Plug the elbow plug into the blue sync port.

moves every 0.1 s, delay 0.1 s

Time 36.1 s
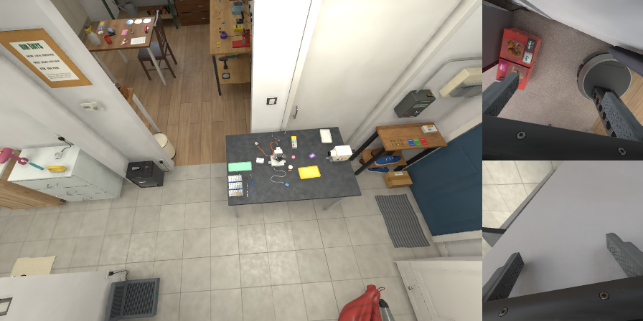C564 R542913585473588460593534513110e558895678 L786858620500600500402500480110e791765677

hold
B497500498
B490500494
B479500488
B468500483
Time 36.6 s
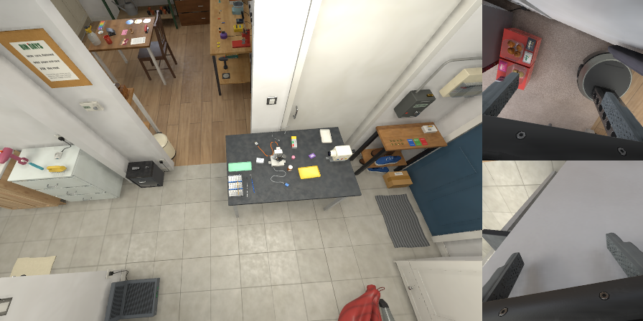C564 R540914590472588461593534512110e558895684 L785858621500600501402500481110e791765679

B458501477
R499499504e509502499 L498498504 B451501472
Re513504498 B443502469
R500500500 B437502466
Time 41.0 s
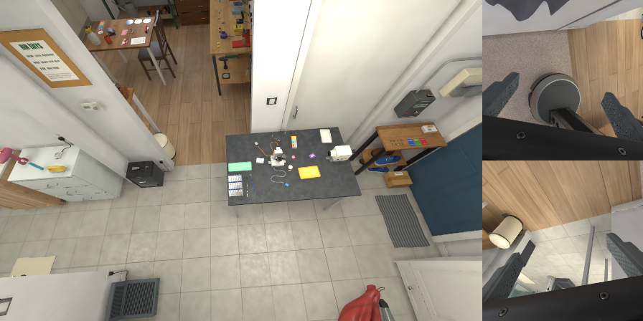C564 R515913716461588472592534480110e562895798 L721872649451585482416459535110e791816711

L440491478492514507500e484521459
L437489480492515506500e479517453
L437487483492515504500e475510451
L436484487491517502500e471503449
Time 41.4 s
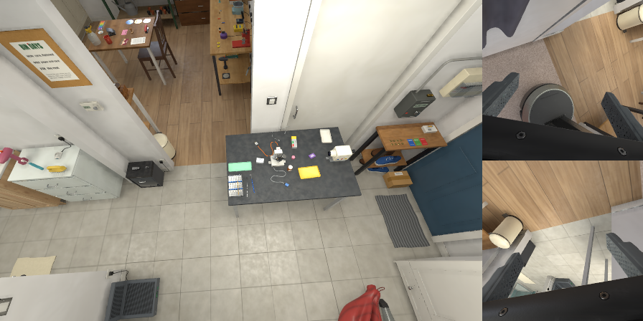C564 R515913716461588472592534480110e562895798 L695868641441579484429458557110e782823692

L437483492491517500500e467494448
L440482495491517498500e464487450
L443482498490517495500e461479452
L448482500489517493500e459468455
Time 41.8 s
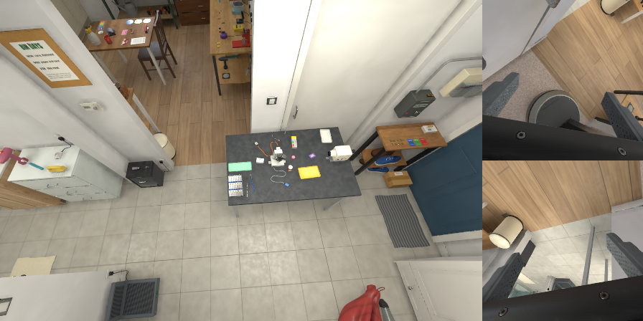C564 R515913716461588472592535480110e562895798 L670861639439579489445469578110e766818671

L454483502489516491500e458461461
L461483503488515490500e457458468
L466485503488514488500e456453473
L473488503487512486500e455450479
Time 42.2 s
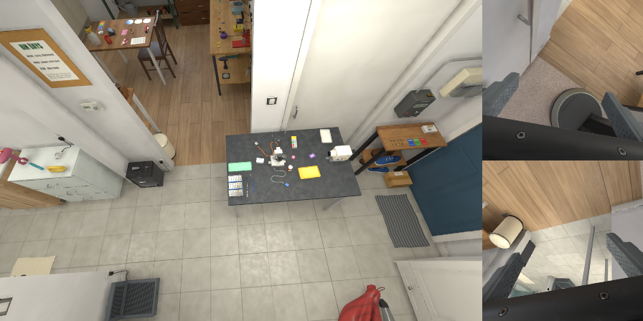C564 R515913716461588472592534480110e562895798 L652854640449585487462491592110e748801657

L481492502488510485500e456450486
L489497501489507483500e455448492
L498505499490504482500e454448498
L508511498491500481500e456456501
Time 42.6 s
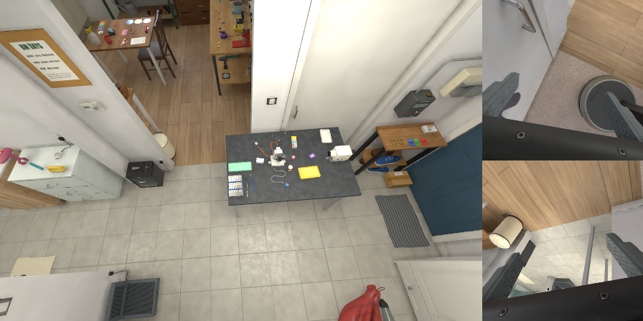C564 R515913716461588472592534480110e562895798 L647853641468592477473514595110e729779653

L517513496493496482500e460465503
L523514496494493484500e465471504
L526513495494493486500e469476505
L527511494495492487500e472480505
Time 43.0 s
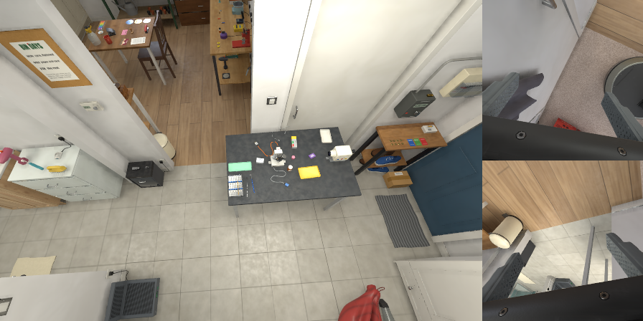C564 R515913716461588472592534480110e562895798 L656859639492594466471531591110e714766655

L526508493495492488500e475484505
L525506494495493490500e478487505
L522503495495494491500e482489505
L519501495496494493500e484491505
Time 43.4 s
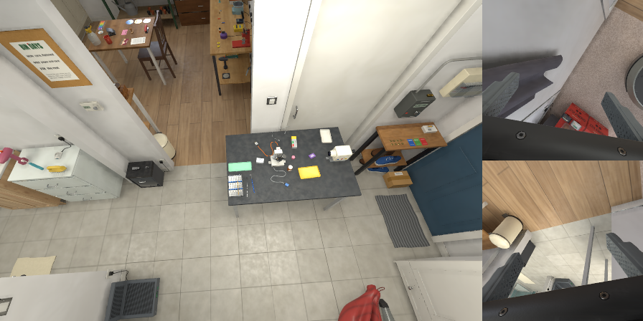C564 R515913716461588472592534480110e562895798 L666862636510591459467542585110e705761657

L516500496496495494500e487493503
L512499497497497496500e491494503
L507499498498499497500
hold
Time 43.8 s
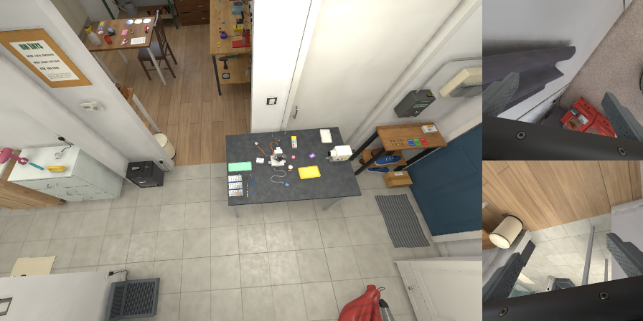C564 R515913716461588472592534480110e562895798 L671862634518588456466548581110e701758659

L501500500
hold
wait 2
B500500496
B500500486
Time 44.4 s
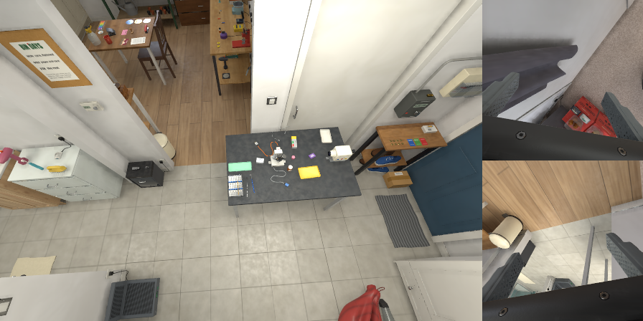C564 R515913717461588472592534480110e562895798 L671862634518588456466548581110e701758658

B500500471
R499500501e550515469 L498500500 B500500457
Re592523426 B500500445
Re575514425 L499500499 B500500436
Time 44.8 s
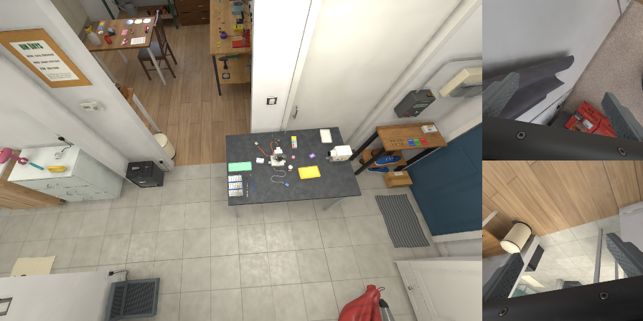C564 R509913731458588476589534470110e584900791 L655861632513588454476548584110e688758652

R502501500e531503461 B500500429
Re508500488 B500500425
R497501504500501500500 B500500424
R498501502500500500500 B500500503
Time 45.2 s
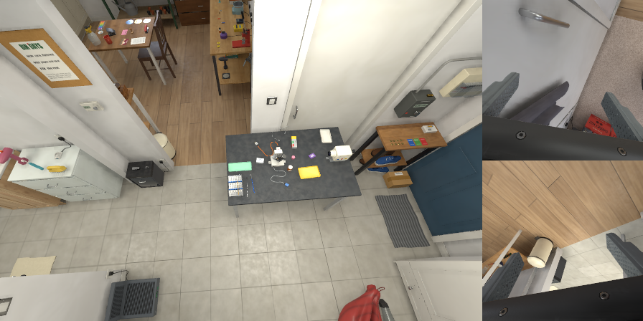C564 R505914753455588484583535456110e594901788 L632862630506588452490548587110e669758645

hold
hold
hold
hold
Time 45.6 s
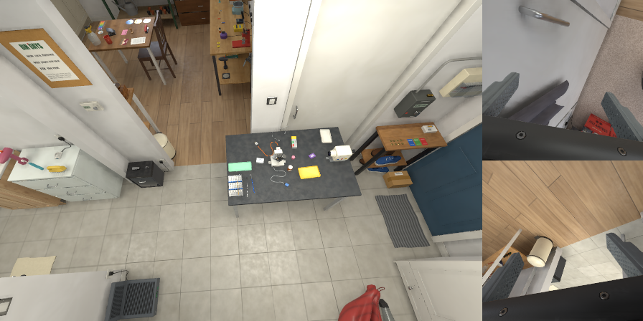C564 R506913751454587484583536457110e594901788 L635862630506588453489548587110e670758646

R498502502
L500499501
hold
hold
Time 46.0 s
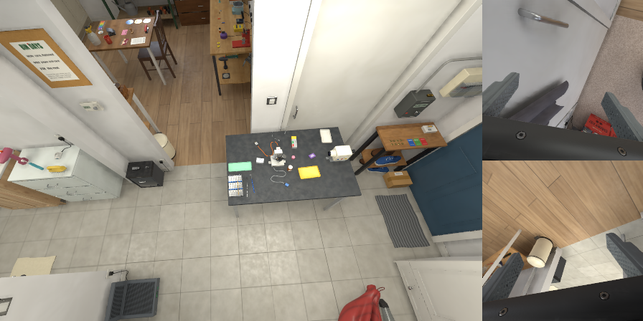C564 R506913752455588484583535457110e594901788 L635862630506588452489548587110e670758645

hold
R499501500
R499501501
hold
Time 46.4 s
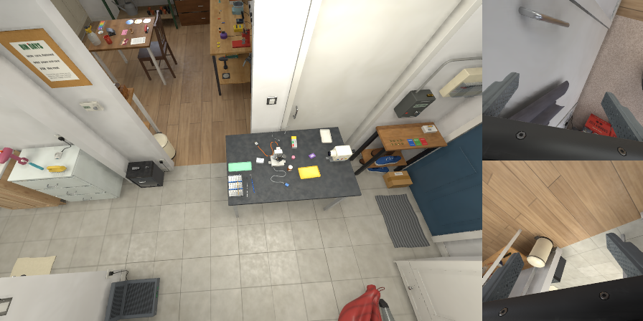C564 R505913752455588484583535457110e594901787 L634862630506588452489548587110e670758645

hold
hold
R500500498500501500500
R501501490497507498500e494501499
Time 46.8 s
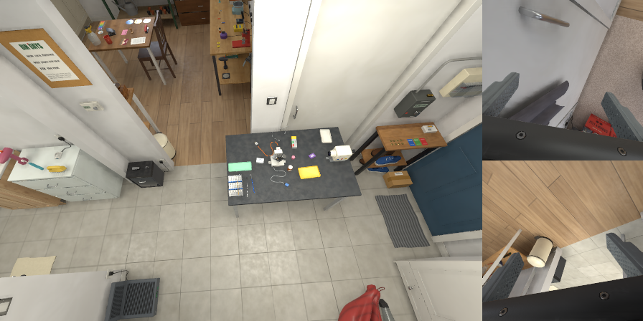C564 R506913751455588484583535457110e594901787 L635862630506588452489548587110e670758645

R503502479494513496500e488503497
R505503467492520494500e483505485
R506503458490525493500
R507503452488529492500
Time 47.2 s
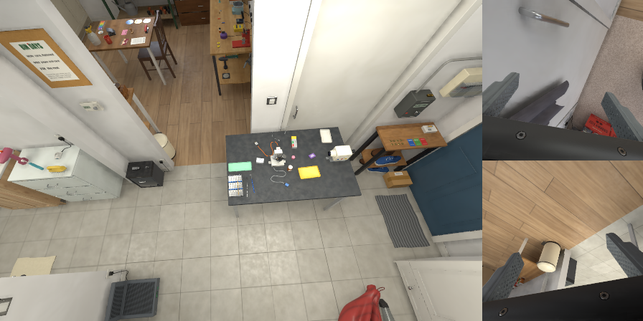C564 R507914739457589486570524433110e587903782 L635861630506588452489548587110e670758645

R507504450487531492500
R508504449487531491500
R508504449487531491500
R508503449487531491500
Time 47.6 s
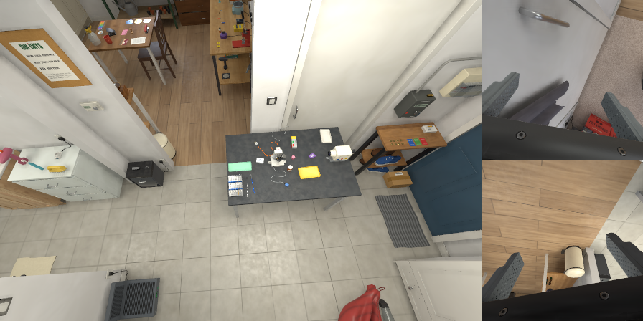C564 R510916718461591488535503406110e577904769 L635862630506588452489548587110e670758645

R508503449487531491500
R508503449487531491500
R508504450487531492500
R508504450487530492500
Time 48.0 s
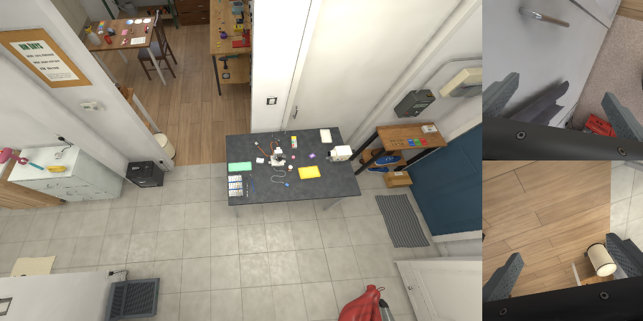C564 R513917697466593488489483402110e567903757 L635862630506588452489548587110e670758645

R508503450487530491500
R508503451487529491500e482492474
R507503454488528492500e482491477
R506502463490522494500e485492483
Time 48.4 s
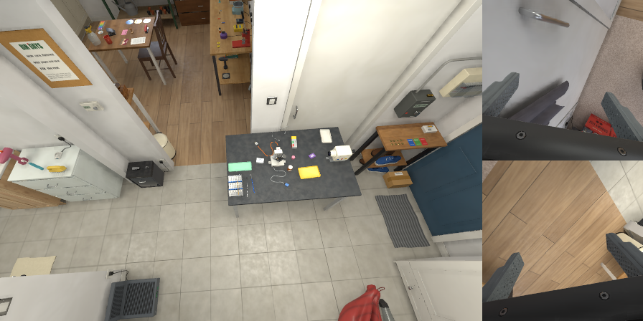C564 R515919677471595485448471420110e558899747 L635862630506588452489548587110e670758645

R504501474493516496500e489494488
R502501486496509497500
R501500495498503499500
hold
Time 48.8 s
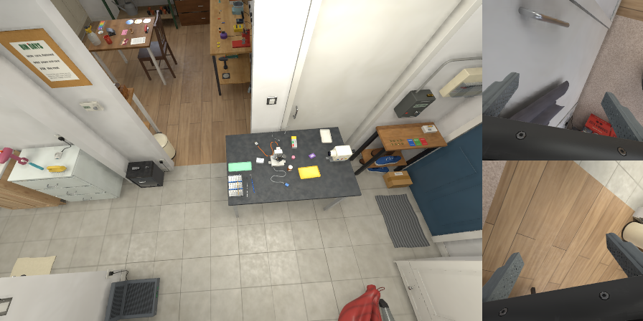C564 R516919669473595483435469431110e555898743 L635862630506588452489548587110e670758645

R500500501
hold
hold
B500500497
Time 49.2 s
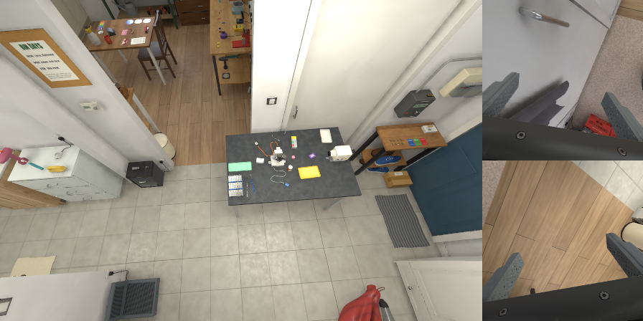C564 R516919670472595483435468430110e555898744 L635862630506588452489548587110e670758645

B500500489
B500500475
R499500501 B500500461
L497500501 B500500448
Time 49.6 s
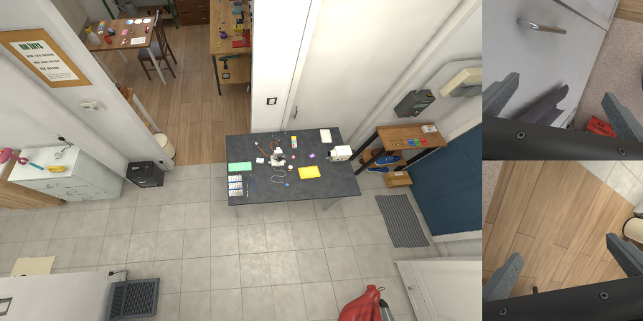C564 R511919678471594485431468435110e554898749 L626862630502588452495548588110e662758644

R498500502 B500500438
B500500429
R499500501 L499499501 B500500426
B500500424
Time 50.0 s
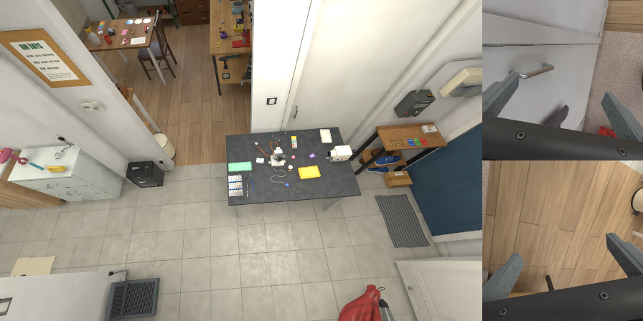C564 R495919705469595490420468450110e552898766 L599862636493588453512548587110e638759641

B500500424
B500500426
B500500433
B500500441
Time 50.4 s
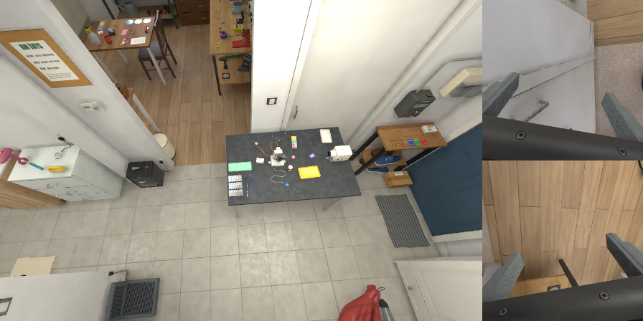C564 R486919737468595497411468468110e555898784 L572862647483588455530548582110e611758644

B500500453
R502499499 L502500499 B500500464
R501499498 B500500479
L502500498 B501500491
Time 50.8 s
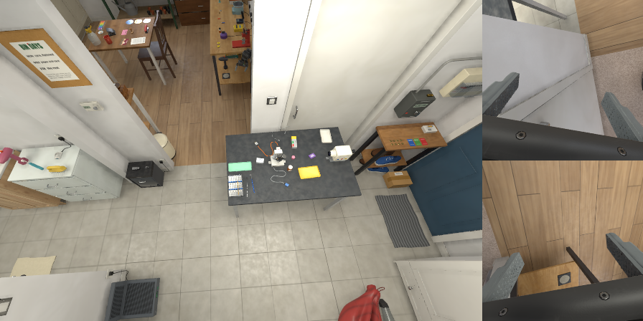C564 R484919754468595501408468478110e557898793 L560862655478588457539548578110e598758648

R500500498 B505500495
B513500491
B522500483
B531499475
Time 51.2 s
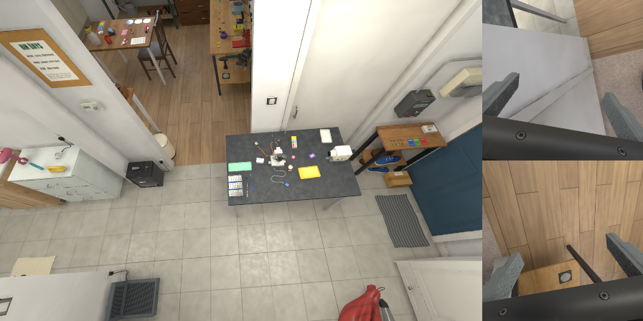C564 R480919755467594502407468481110e554898793 L554861654477588458541548577110e591758646

R497502500 B539499468
B547498463
R499501500 L498501500 B553498458
B558498453
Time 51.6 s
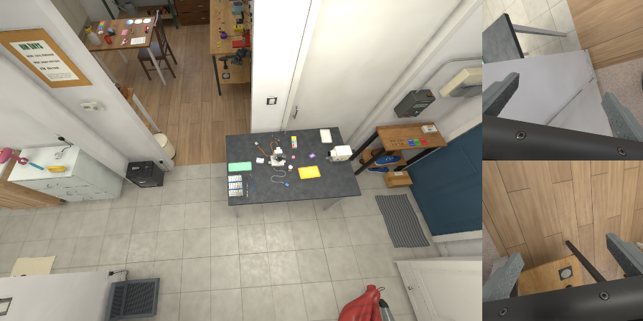C564 R463919763468594505406468491110e541898793 L525861655472588461550548572110e562759643

R499501501 B563497450
B568497445
B570496444
B573496442
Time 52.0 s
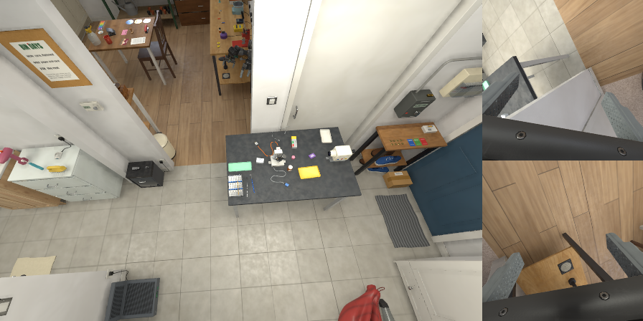C564 R440919777469595510405468505110e522898795 L485862661467588465560548564110e519759643

B574496441
B573496443
L500499501 B571496443
B568496446
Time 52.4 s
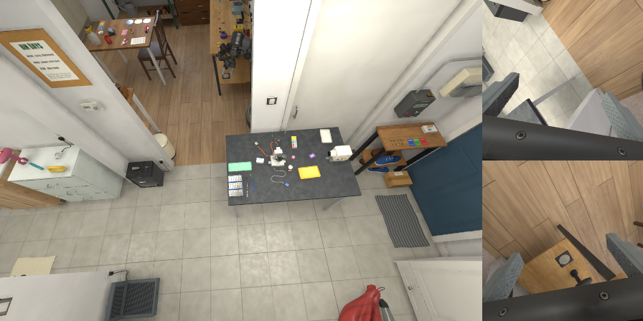C564 R418919797471595516408469522110e502898800 L441862675461588472570548552110e473759652

B565497449
B561497452
B556497455
B549498460
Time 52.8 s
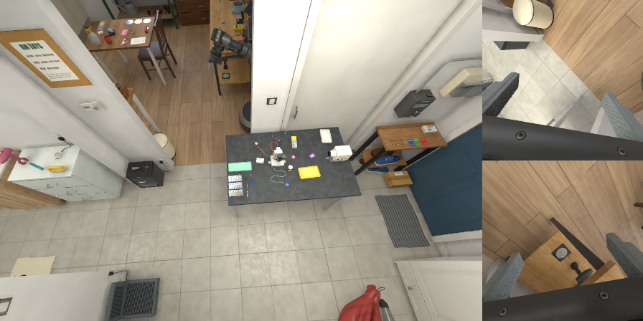C564 R402919817474595519412469535110e485898807 L408862692458588478577548542110e435758665

B543498468
B535499473
R502498499 L503499499 B527499479
B518499486
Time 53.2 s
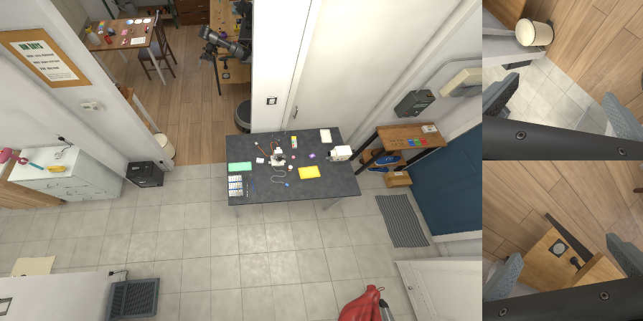C564 R394920829476595521415469542110e476898812 L389862704456588481581548535110e414758675

R501498498 L503499498 B509499492
B504499499
B506499506
B511499513
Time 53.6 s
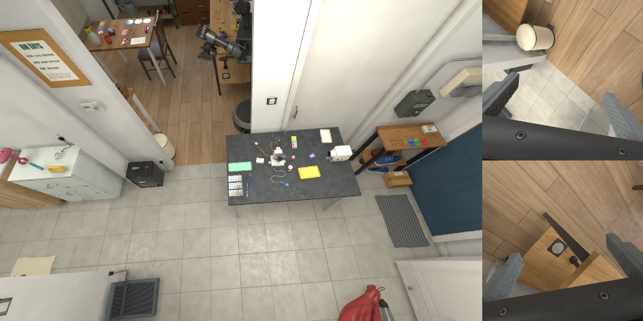C564 R391919830475594522415468543110e473898813 L386861705456588481581548535110e410759675

B517500523
L496502500 B523500532
R497501499 B530500540
L499501498 B535501547
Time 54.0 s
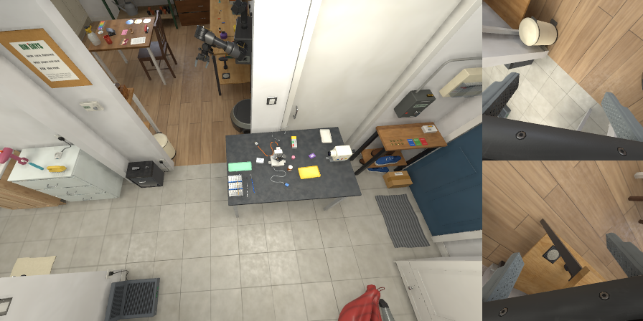C564 R376919822474595520412468537110e458898811 L380862697457588478578548540110e406758669

R499500498 L500500498 B540502556
B545502561
B550503566
L499501499 B554504572
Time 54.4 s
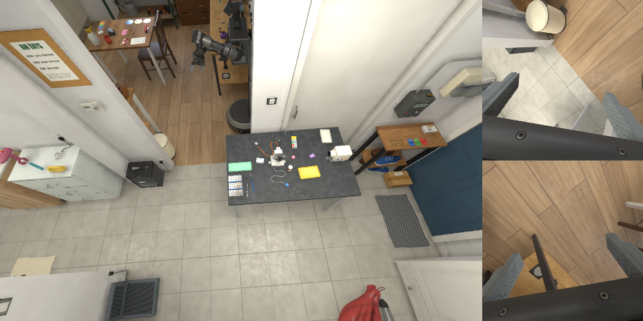C564 R346919798471594515408468522110e429898802 L370861676461588471570548552110e401758653

B557504576
B561505579
B563506583
L501500498 B566506586
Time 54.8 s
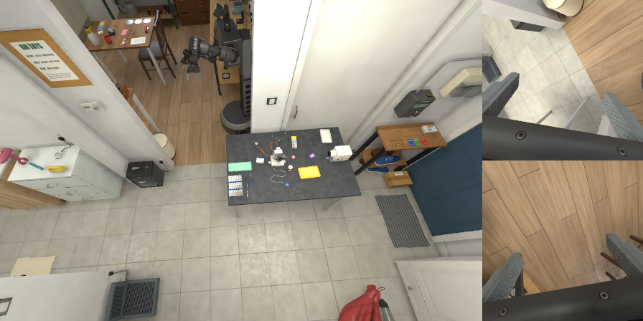C564 R311919759468595508405468500110e392898781 L363861646469588463556548567110e398758630

B567506583
B569506585
B569507587
B569507586
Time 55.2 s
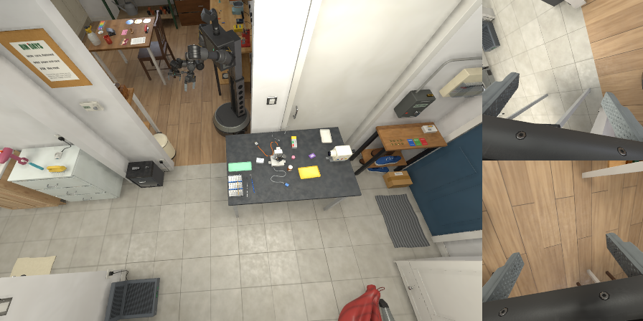C564 R284920708468595500408469476110e357898749 L363862611479588457538548579110e401758604

R502499498 B569507584
B568506580
R501499500 B567506580
B564506577
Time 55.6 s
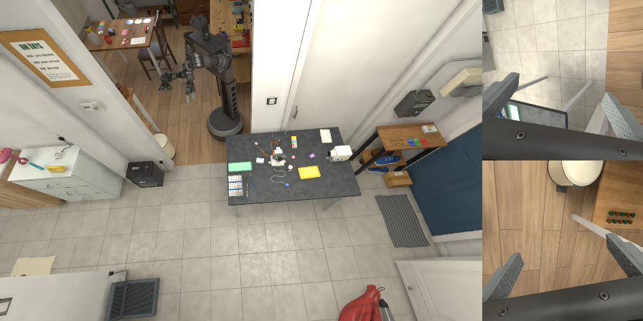C564 R271920651469595492417469454110e331898709 L371862576490588453517548586110e410758580

L501499501 B562506576
B558505570
B555505566
B552504563
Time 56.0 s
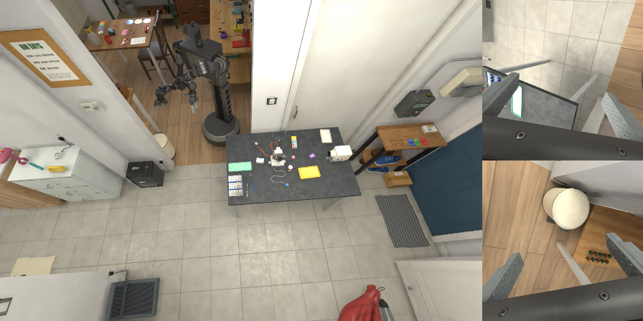C564 R271920600471595486429469437110e317898670 L385862549501588452498548588110e422758561

B547504556
B542503549
R500499502 L500499502 B537503542
B532502535
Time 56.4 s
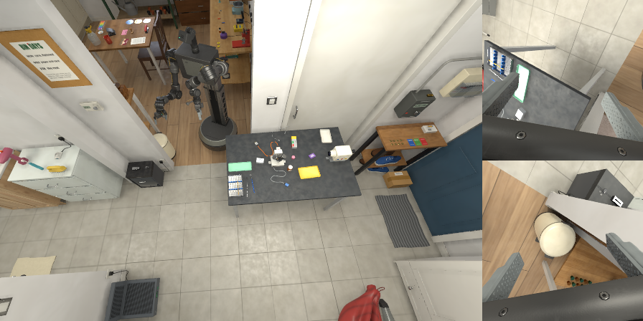C564 R279920562474595481440469426110e312898639 L400862531509588453483548586110e434758549

B526502527
B520501520
L499499501 B514501513
R499499502 B508501507
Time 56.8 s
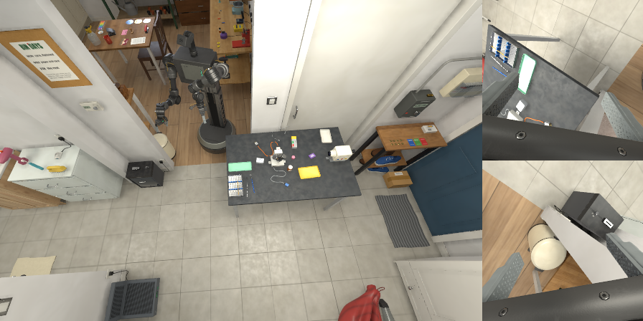C564 R284920546475595479446469422110e312898625 L407862523512588454477548585110e440758544

R499499503 L499499502 B504501503
B506501501
B512501501
B521501499
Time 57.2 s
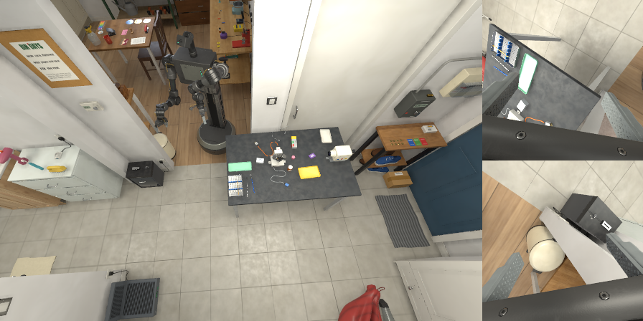C564 R284919543475594478447468422110e311898621 L407861522513588453476548584110e440759541

B529501494
B538500490
B545500487
B551499488
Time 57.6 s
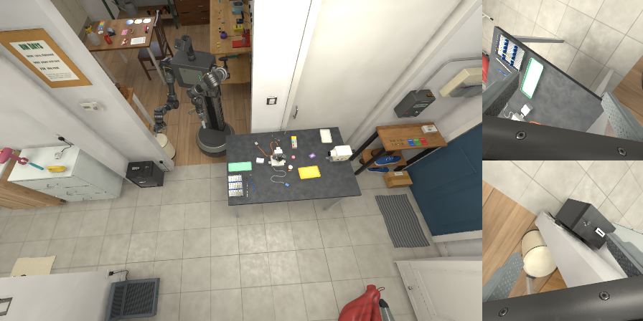C564 R281919527475594478447468421110e308898606 L404862506513588454476548584110e437759527

B557499488
B562498488
B567498489
B570498491
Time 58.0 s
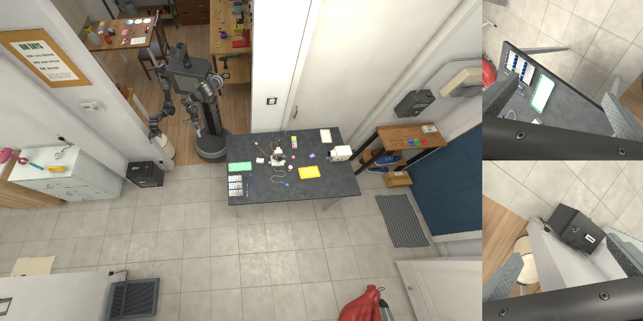C564 R272919504475594479446468422110e300898583 L395862482512588453477548585110e428759502

B572498493
B574498493
B573498495
B572498496
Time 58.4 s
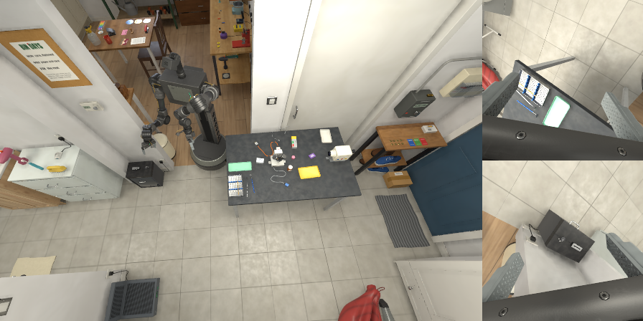C564 R262919476475595479444468423110e291898555 L384862452511588453479548585110e417759471

B572498497
B569498499
B566498500
B560499500
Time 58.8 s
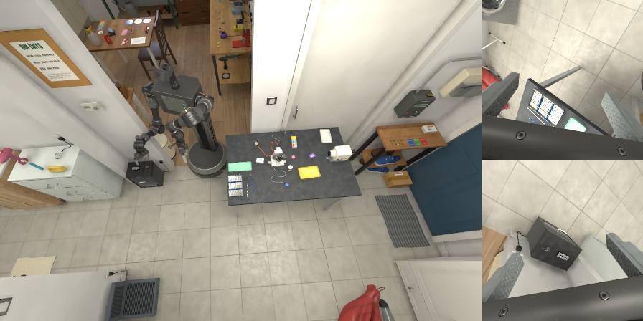C564 R252920450475595480443469424110e282898528 L373862423511588453480548585110e407759443

B556499501
B549499500
B543499500
B535499501
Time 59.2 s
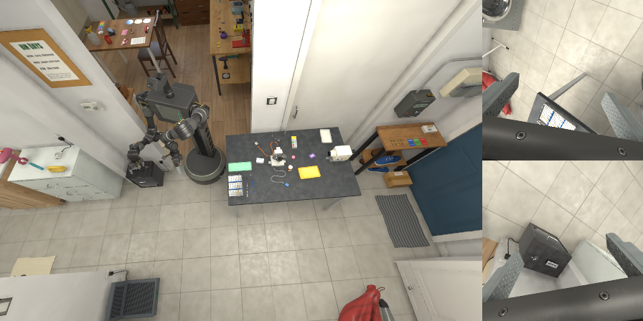C564 R245920430474595480443469424110e275898508 L366862403511588453480548586110e400759422

B527499501
B519499501
B510499501
B504499501
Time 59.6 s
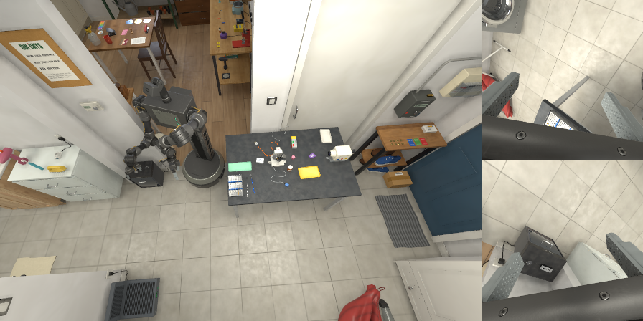C564 R242920421475595480443469424110e273898499 L364862395511588453480548586110e398759414

B504499501
B509499503
B515499506
B521499511
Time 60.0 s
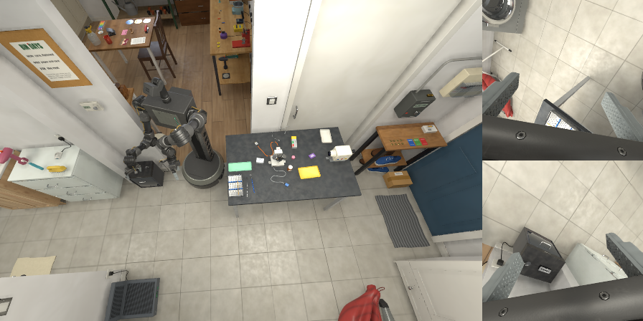C564 R242919419474594479444468424110e272898496 L364861393511588453479548585110e397759411

B526499516
B531500521
B536500525
R501500499 L501500500 B541501527
